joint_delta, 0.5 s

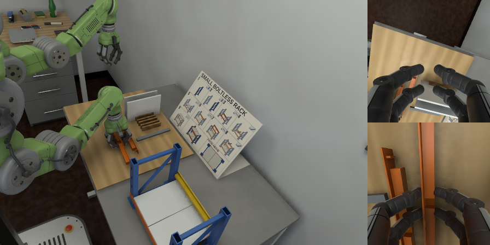R joints -42 -1 45 50 140 109 11, 439 101 32, 11 -1 -99, -99 7 -11, 13, tips 18 -14 146, 18 15 146, -18 15 146, -18 -14 146. L joints 27 11 65 42 107 163 -84, 521 418 249, 0 -1 -100, 96 28 0, 14, tips 18 15 147, 18 -15 147, -18 -15 147, -18 15 146. Torso joints 777. Base. Camera 176 -666 872, 46 60 -65, 85 -51 13

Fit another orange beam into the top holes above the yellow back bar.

R500491525507484532482488t500523488i500466481m500468482r500533481 L500499501500500500500499i500500500m500500500r500500500 B500500500
